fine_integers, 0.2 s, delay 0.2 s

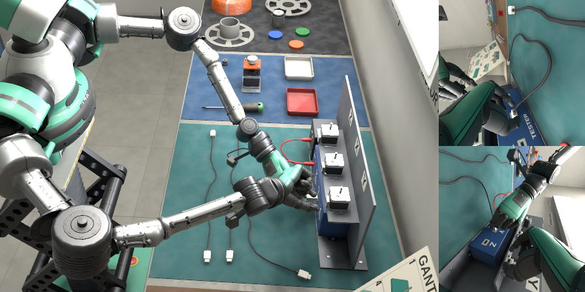R 658 -146 1007, 82 3 -57, -6 100 -4, 14, tips 16 28 124, 15 68 126, 6 44 70, -10 40 62, -21 39 56. L 651 -51 915, 82 0 -58, -1 100 0, 12, tips 15 -27 124, 15 -66 126, 6 -43 74, -10 -40 66, -21 -39 59. Base. Camera 499 -865 1840, -6 73 -68, 100 7 0
65812,-14592,100747,-936,21771,-83,1353,1593,2763,12436,1467,6795,12606,643,4438,6984,-954,4031,6224,-2132,3895,5638,65139,-5142,91477,-89,21858,19,1198,1536,-2745,12441,1478,-6594,12559,646,-4293,7388,-955,-3996,6556,-2145,-3876,5913,0,0,0

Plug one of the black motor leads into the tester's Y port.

65435,-14404,100624,-31,21991,40,1286,1568,2772,12442,1435,6732,12607,634,4432,7271,-957,4015,6533,-2132,3895,5839,65144,-5126,91484,-91,21859,19,1170,1519,-2752,12443,1444,-6563,12552,638,-4307,7415,-960,-4041,6511,-2136,-3954,5888,-4,1,1
